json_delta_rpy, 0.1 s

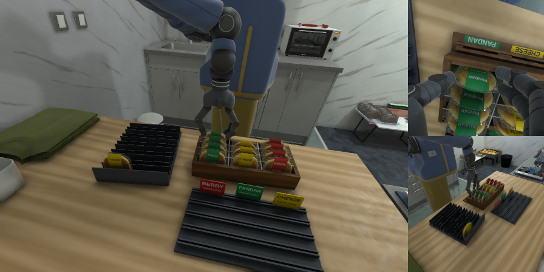R 573 31 100, 2 1 -100, -32 95 0, 67, tips 0 -45 177, 15 41 178, -15 47 178. Base. Camera 1167 160 503, -79 -23 -57, -31 95 5

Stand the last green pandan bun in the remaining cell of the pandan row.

{"arm": {"position": {"x": 0.0, "y": -0.3, "z": -0.4}, "grip": 0.42, "thumb": {"thumb_x": 0.0, "thumb_y": -4.6, "thumb_z": 0.8}, "middle": {"middle_x": 0.0, "middle_y": 6.7, "middle_z": 1.2}}}
